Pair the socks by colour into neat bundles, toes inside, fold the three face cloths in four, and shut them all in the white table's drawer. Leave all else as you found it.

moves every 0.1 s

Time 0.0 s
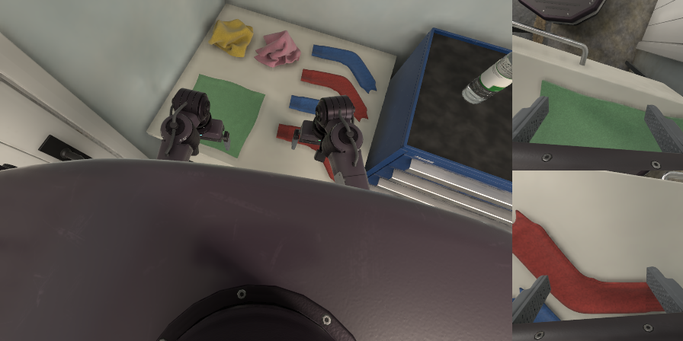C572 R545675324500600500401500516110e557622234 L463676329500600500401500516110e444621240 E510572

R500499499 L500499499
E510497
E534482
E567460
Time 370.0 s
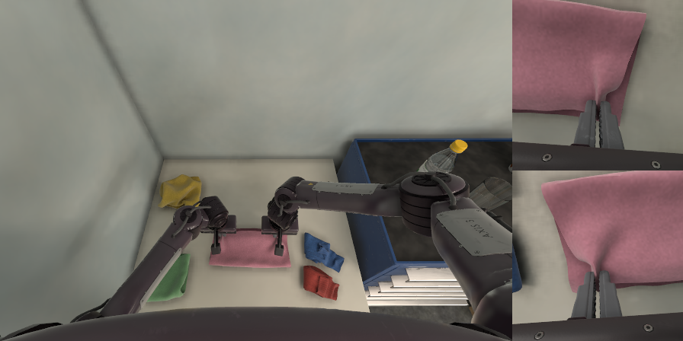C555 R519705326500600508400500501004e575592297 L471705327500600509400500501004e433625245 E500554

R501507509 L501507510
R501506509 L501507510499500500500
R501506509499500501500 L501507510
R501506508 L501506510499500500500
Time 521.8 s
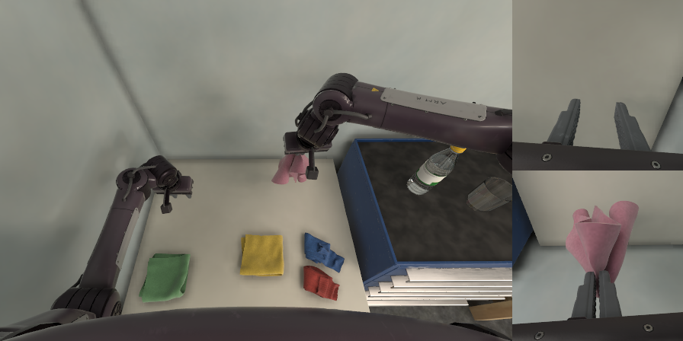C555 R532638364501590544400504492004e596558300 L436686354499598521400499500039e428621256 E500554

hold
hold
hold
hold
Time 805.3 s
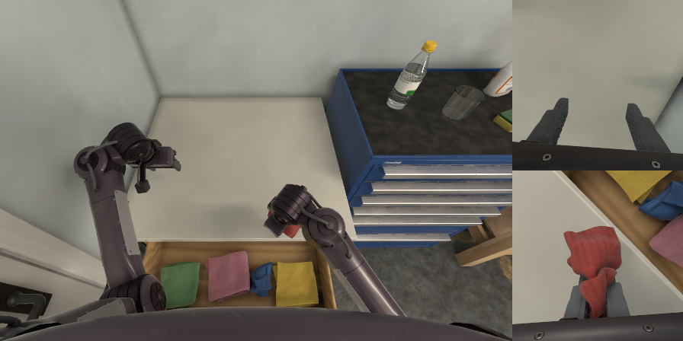C555 R518663322500596528435521427014e571625235 L433648357500593537400500499066e447622261 E500554

hold
hold
hold
R493507482499498500500
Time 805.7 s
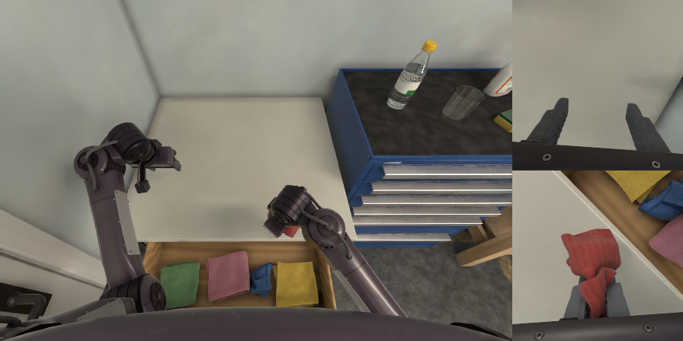C555 R518664322500596528435521427014e571625235 L433648357500593537400500499066e447622261 E500554

R486516466498496499500
R484519462498496499500
R484519465497496499500
R484519468496496499500
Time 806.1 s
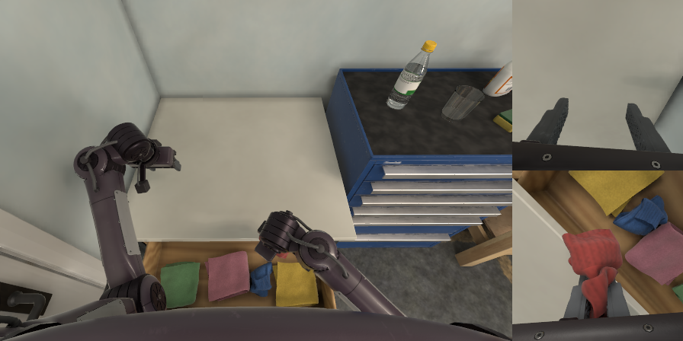C555 R511671307500597524440519422014e579623234 L433648357500593537400500499066e447622261 E500554

R485519471497495499500
R485519474497495499500
R486520476497495500500
R486520478495493501500
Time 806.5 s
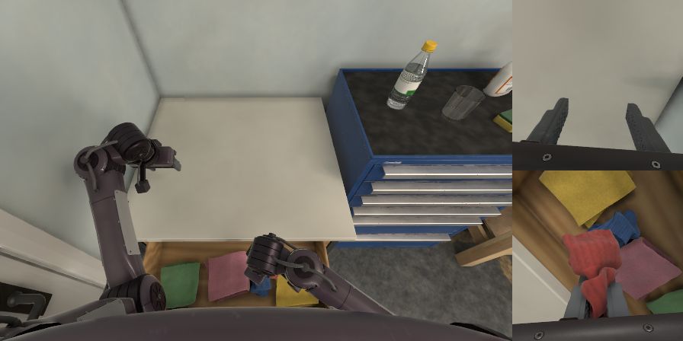C555 R505680295500598520446516417014e581623236 L433648357500593537400500499066e447622261 E500554

R487520481492490501500
R486520483491488502500
R487521484491488502500
R488521485491488502500
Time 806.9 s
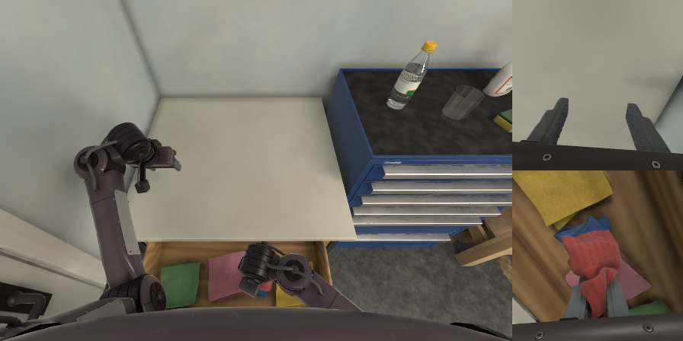C555 R499690288495600507461504408014e573625231 L433648357500593537400500499066e447622261 E500554

R489521486491488502500
R489520487492488502506e475502493
R490519486492488502500
R491519486492490502500
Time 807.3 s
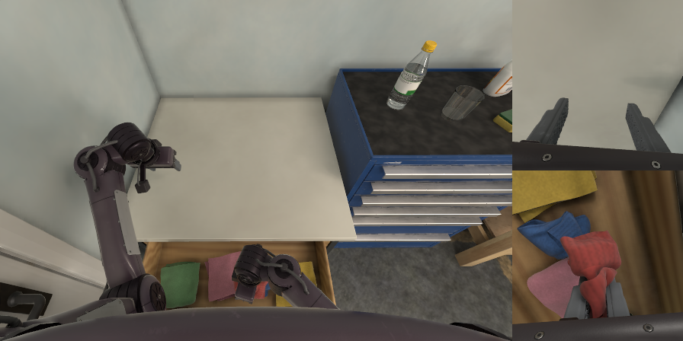C555 R494699282493599492479490403014e562626227 L433648357500593537400500499066e447622261 E500554

R491519487492491502500
R491518487492492502500
R492518486493493501506
R492517487493494501500
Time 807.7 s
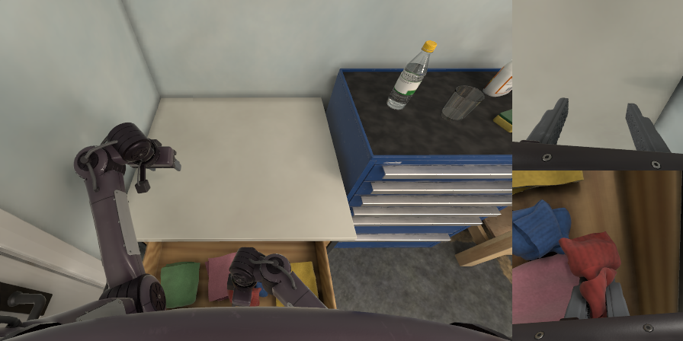C555 R490708276493597479491478403014e555626229 L433649357500593537400500499066e447622261 E500554

R493517488493494502500
R495515490494494502500
R497513492495494502500
R499512495496497501500
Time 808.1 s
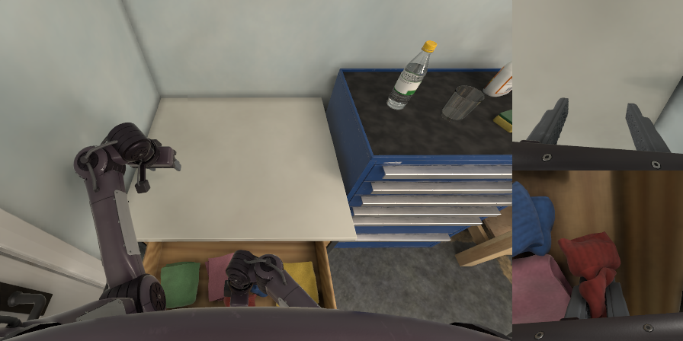C555 R488715272493595469500469405013e549626233 L433649357500593537400500499066e447622261 E500554

R500512497
R500512497
R500510498
R500509499
